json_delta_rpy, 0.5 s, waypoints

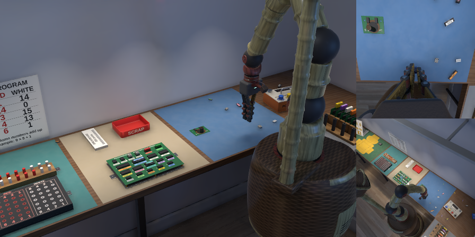R 362 -160 98, 0 -2 -100, -19 -98 2, 6. Base. Camera -520 1213 990, 60 -63 -49, -73 -69 -1

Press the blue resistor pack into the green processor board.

{"arm": {"position": {"x": 32.7, "y": 158.7, "z": -0.4}, "rotation": {"roll": 1.2, "pitch": -0.1, "yaw": 37.1}, "grip": 0.00}}
